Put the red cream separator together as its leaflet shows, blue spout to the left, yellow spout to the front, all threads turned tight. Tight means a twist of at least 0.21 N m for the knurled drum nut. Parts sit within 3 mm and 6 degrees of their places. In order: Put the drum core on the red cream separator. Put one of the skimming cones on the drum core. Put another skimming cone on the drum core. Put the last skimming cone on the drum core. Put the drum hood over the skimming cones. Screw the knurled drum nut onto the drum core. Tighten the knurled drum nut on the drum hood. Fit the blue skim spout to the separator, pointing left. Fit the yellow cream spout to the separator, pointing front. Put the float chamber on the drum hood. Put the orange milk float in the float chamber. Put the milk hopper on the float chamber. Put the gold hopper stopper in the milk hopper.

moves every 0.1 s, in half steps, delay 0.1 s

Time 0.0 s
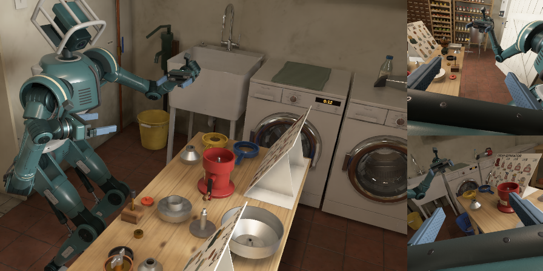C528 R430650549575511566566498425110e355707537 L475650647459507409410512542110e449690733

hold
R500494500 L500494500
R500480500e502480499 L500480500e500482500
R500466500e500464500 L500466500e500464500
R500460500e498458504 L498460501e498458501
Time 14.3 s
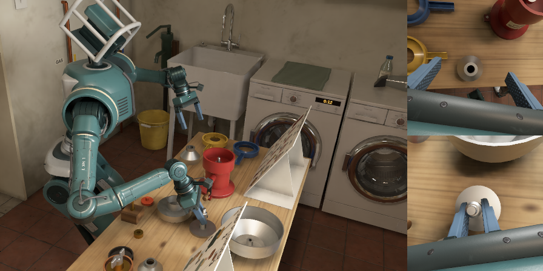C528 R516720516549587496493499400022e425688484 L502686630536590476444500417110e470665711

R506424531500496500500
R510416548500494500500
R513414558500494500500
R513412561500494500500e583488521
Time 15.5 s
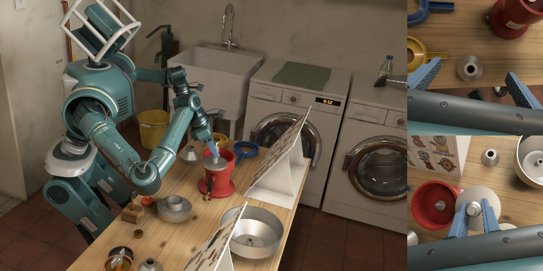C528 R526678559548587501506498400022e472665498 L502686630536590476444500417110e470665711

R519506598502492499500e551462551
R517516586502494499500e542486556
R512516567
R508512545500498500500
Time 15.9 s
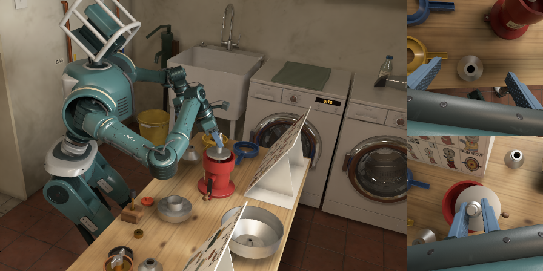C528 R529680577549587503509498400022e482660509 L502686630536590476444500417110e470665711

R505504522500498500500
R501500507
hold
hold
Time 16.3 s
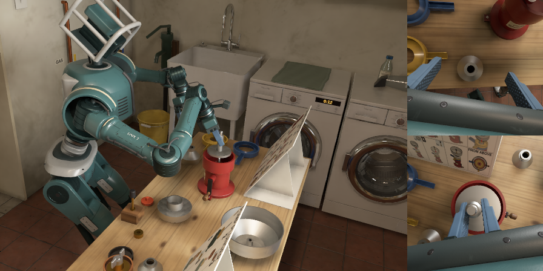C528 R530681579549587504510498401022e483660511 L502686630536590476444500417110e470665711

R501516502
R501534502
R501540502
R500536500
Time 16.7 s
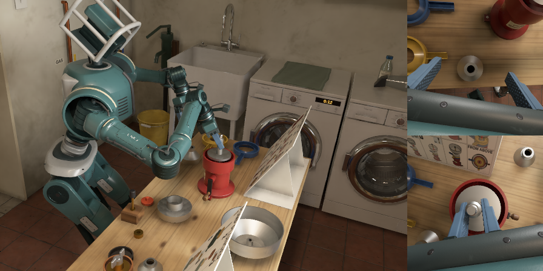C528 R530687580549587503510498401022e482663511 L502686630536590476444500417110e470665711

R500532500
R498528501
R498518501
hold
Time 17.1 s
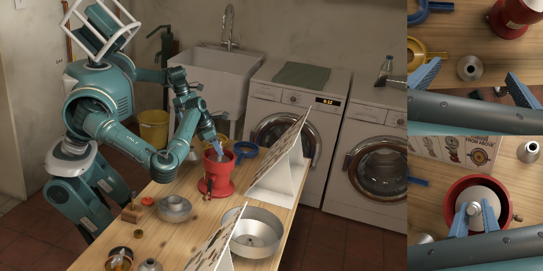C528 R530693580549587503510498401022e481666510 L502686630536590476444500417110e470665711

hold
R500502500500500500514
hold
hold
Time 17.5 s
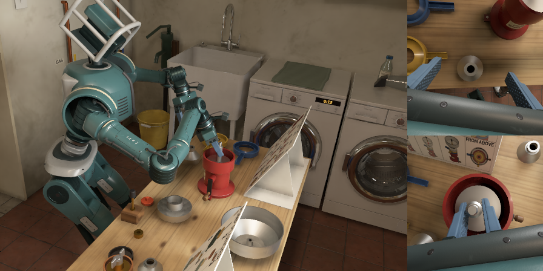C528 R530693580549587504510498401033e480666510 L502686630536590476444500417110e470665711

hold
hold
hold
R500476500500500500540
R502450499500500500540
